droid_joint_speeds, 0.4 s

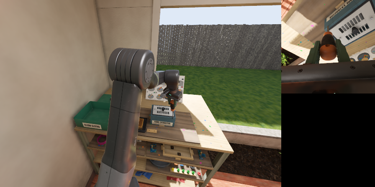R joints 50 32 74 -7 60 -156, 365 -497 1127, 8 -25 -97, 94 33 -1, 32. Torso joints 512. Camera -88 -41 1577, 77 -37 -52, -43 -90 0

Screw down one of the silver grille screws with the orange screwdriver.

[0.02, 0.23, -0.66, 0.10, 0.62, -0.15, 0.75, 0.000]
